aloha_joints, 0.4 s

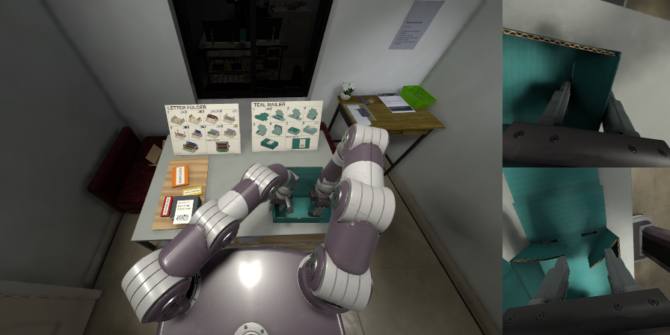R joints 21 48 23 98 -8 17 -102, 378 -321 69, -11 0 -99, -99 3 11, 53. L joints -45 82 -4 65 -4 48 48, 397 -136 32, -10 17 -98, 1 99 17, 46. Torso joints 854. Base. Camera 16 -3 872, 61 -2 -80, -4 -100 0
[-0.792, 1.436, -0.076, 1.140, -0.068, 0.835, 0.838, 0.49, 0.368, 0.841, 0.408, 1.702, -0.138, 0.293, -1.779, 0.57, 0.854, 0.000, 0.000, 0.000]

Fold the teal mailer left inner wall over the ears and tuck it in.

[-0.786, 1.434, -0.069, 1.151, -0.083, 0.829, 0.835, 0.27, 0.374, 0.856, 0.413, 1.697, -0.125, 0.272, -1.799, 0.57, 0.854, 0.000, 0.000, 0.000]
